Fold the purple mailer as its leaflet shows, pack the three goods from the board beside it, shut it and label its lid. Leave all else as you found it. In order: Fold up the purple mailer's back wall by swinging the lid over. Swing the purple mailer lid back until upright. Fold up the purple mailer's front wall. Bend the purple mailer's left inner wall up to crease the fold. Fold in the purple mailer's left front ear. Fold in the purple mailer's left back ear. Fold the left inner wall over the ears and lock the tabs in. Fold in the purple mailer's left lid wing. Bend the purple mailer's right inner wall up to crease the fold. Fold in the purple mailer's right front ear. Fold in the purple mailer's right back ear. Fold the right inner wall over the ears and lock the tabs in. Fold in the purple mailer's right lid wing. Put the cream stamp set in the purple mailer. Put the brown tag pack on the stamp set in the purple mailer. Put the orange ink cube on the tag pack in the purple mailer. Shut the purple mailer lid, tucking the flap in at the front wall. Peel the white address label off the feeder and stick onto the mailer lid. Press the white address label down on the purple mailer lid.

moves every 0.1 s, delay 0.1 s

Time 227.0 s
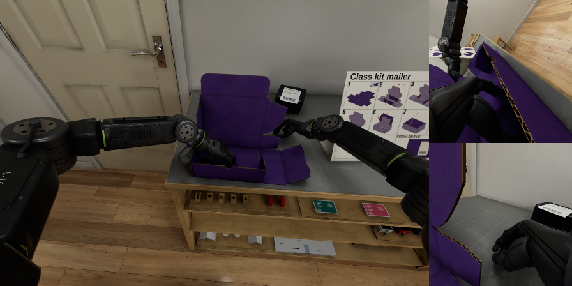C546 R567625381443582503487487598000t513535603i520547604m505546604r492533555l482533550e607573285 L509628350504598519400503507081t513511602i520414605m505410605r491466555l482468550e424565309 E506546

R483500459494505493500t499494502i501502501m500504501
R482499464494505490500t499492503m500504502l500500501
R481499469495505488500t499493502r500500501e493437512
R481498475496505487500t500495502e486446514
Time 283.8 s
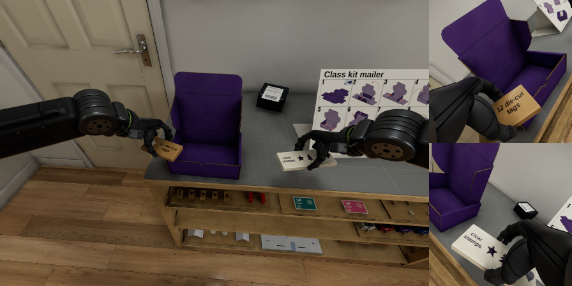C546 R567597330478598497486500599050t512508604i520571605m506571605r491536547l482535543e632543252 L468597340516598493458500409051t513492605i520428605m505428605r491464547l482465543e389550279 E506546

B499531500
B499527499
B499522499
B500517499
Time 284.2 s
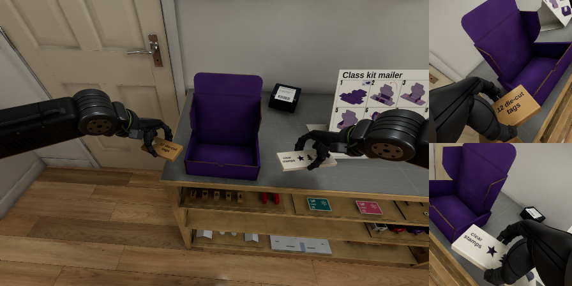C546 R567597330478598497486500599050t512508604i520571605m506571605r491536547l482535543e631543253 L468597340516598493458500409051t513492605i520428605m505428605r491464547l482465543e389550279 E506546

B500511500
B500507500
hold
hold
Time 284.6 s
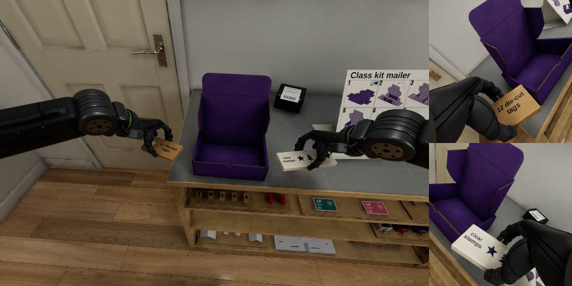C546 R567597330478598497486500599050t512508604i520571605m506571605r491536547l482535543e632543252 L468597340516598493458500409051t513492605i520428605m505428605r491464547l482465543e389550279 E506546

hold
R485502502
R468504505
R452506508
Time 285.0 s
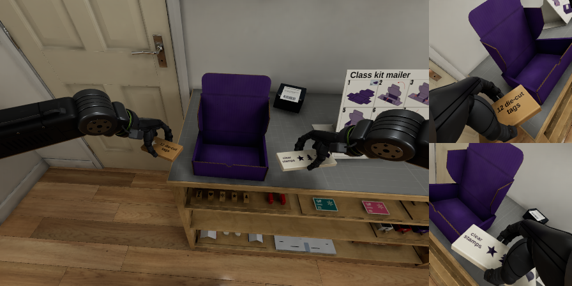C546 R566597330478597497486500599050t512508604i520571605m506571605r491536547l482535543e630543253 L467597340516599493458500409051t513492605i520428605m505428605r491464547l482465543e388550279 E506546

R444507509
R442507511e469494551
R441507512500501501500e463495552
R442507514500502501500e458497551
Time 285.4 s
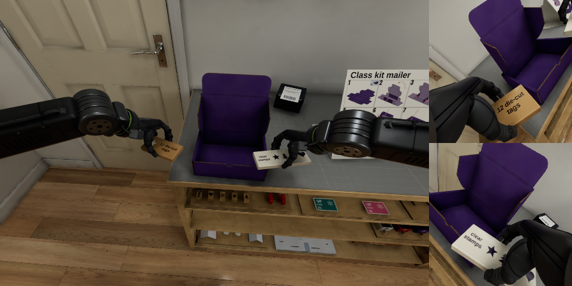C546 R549600333478598497486500599050t512508604i520571605m506571605r491536547l482535543e623541269 L468597340516599493458500409051t513492605i520428605m505428605r491464547l482465543e389550279 E506546

R443506517500503501500e455499548
R448505523501504500500 Lt500484498i499507500
R455505529501506500500
R469507532501506500500
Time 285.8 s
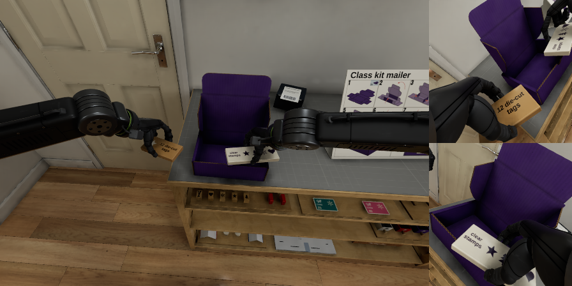C546 R530602339478597497489501599050t512508604i520571605m506571605r491536547l482535543e609540285 L468597340516599493458500409051t513492605i520428605m505428605r491464547l482465543e389550279 E506546

R482510532501507501500
R494519527501507501500
R501529521501507500500
R503541512501506500500e488526509
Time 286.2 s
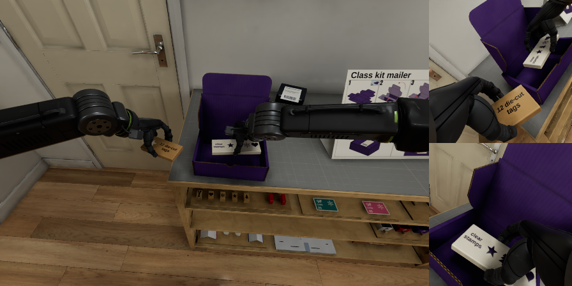C546 R521606350477597499497500600050t512508604i520571605m506571605r491536547l482535543e598543293 L468597340516598493458500409051t513492605i519428605m505428605r491464547l482465543e389550279 E506546

R503549505500505500500e491527507
R502547500
R502538499500502500500
R502522499
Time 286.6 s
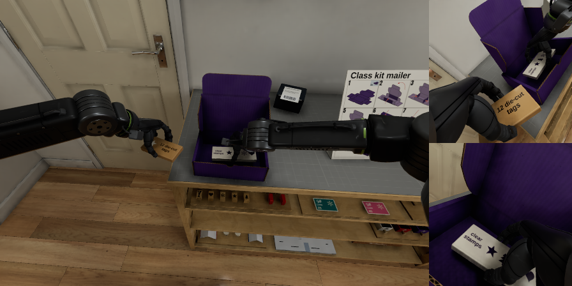C546 R521621353477597500502501600050t512508604i520571605m506571605r491536547l482535543e594552296 L468597340516598493458500409051t513492605i519428605m505428605r491464547l482465543e389550279 E506546

hold
hold
hold
hold
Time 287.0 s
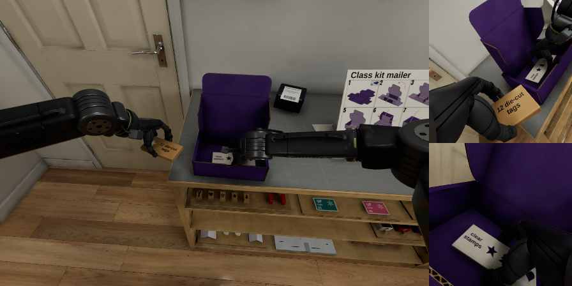C546 R522627353478597500503500600050t512508604i520571605m506571605r491536547l482535543e593556296 L468597340516598493458500409051t513492605i519428605m505428605r491464547l482465543e389550279 E506546

hold
hold
R502499500
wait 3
Rt500512499i499495500m500493499
Rt500504500i500498500m500498500
R500500499t500499500i500501500m500501500
Rt500499500i500501500m500501500
Rt500499500i500502500m500502500
